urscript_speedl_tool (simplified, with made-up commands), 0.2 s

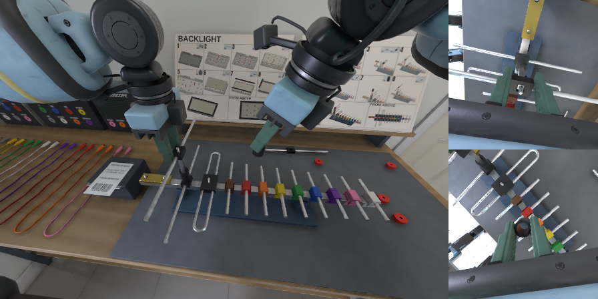R 70 174 219, -28 94 20, 58 0 81, 21. L -117 225 249, 1 100 0, 10 0 99, 31. Base. Camera 428, 0 67 75, 100 0 0

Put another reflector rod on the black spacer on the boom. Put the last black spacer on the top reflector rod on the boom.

right: speedl(in_tool([0.000, 0.000, 0.000, 0.00, 0.00, 0.00]), a=5)
right: rq_move(254)
left: speedl(in_tool([0.001, 0.000, 0.050, 0.00, 0.00, 0.00]), a=5)
left: rq_move(255)
set_base([0.000, 0.000, 0.00])
